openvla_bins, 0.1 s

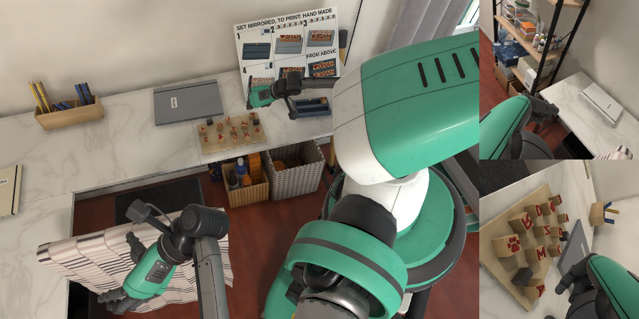R 66 -205 1263, -8 5 100, -97 21 -9, 18, tips 15 24 125, 15 70 125, 7 44 74, -10 40 66, -22 39 59. L -226 202 612, -68 8 72, 27 -90 35, 96, tips 15 12 123, 21 -106 124, 4 -106 125, -13 -107 122, -28 -104 102. Base. Camera 981, -5 -58 -81

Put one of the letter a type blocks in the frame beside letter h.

124 131 128 132 138 143 47 128 128 128 128 128 128 128 128 128 128 128 128 128 128 128 128 128 128 128 128 128 255 128 128 128 128 128 128 128 128 128 128 128 128 128 128 128 128 128 128
